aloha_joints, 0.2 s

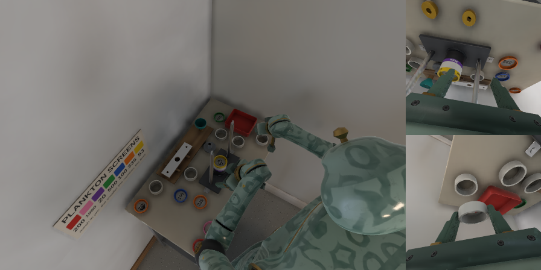R joints 22 28 -26 107 40 -108 90, 507 -294 102, 47 -24 -85, 47 88 0, 57. L joints 33 -1 -63 100 43 -138 131, 420 -8 116, 50 18 -85, -34 94 0, 75. Torso joints 346. Base. Camera 116 291 1051, 46 -30 -83, -57 -82 -1
[0.573, -0.009, -1.106, 1.753, 0.758, -2.412, 2.290, 0.68, 0.376, 0.492, -0.447, 1.868, 0.704, -1.881, 1.573, 0.52, 0.346, 0.000, 0.000, 0.000]

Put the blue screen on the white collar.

[0.552, 0.143, -1.120, 1.880, 0.776, -2.357, 2.241, 0.68, 0.373, 0.482, -0.492, 1.959, 0.760, -1.924, 1.511, 0.47, 0.346, 0.000, 0.000, 0.000]
